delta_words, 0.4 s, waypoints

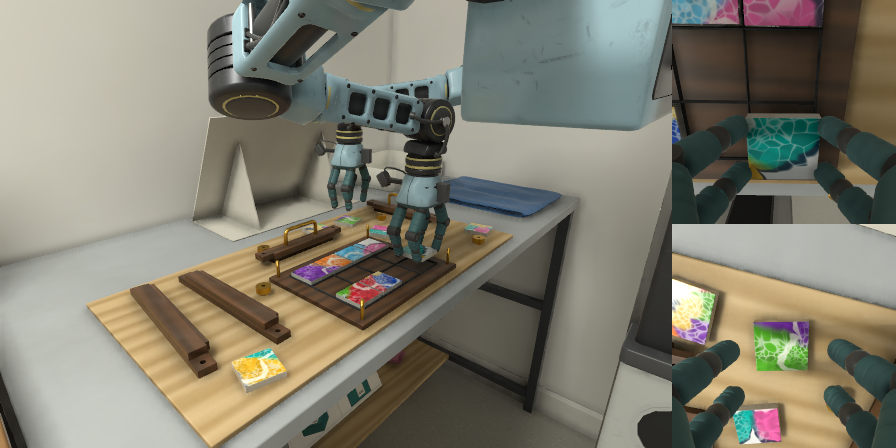R 29 266 905, 0 100 0, 49 0 87, 58, tips 19 -37 131, 19 37 131, -19 37 131, -19 -37 131. L 143 281 653, 0 100 0, 69 0 73, 44, tips 19 30 130, 19 -31 131, -19 -31 131, -19 30 131. Base. Camera 332, 0 34 94, 100 1 0

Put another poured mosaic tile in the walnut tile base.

R left 1 open 1t500500500i500500500m500500500r500500500 L down 3 tipaway 0 close 15t500489497i500520495m500519495r500482495 B500500500
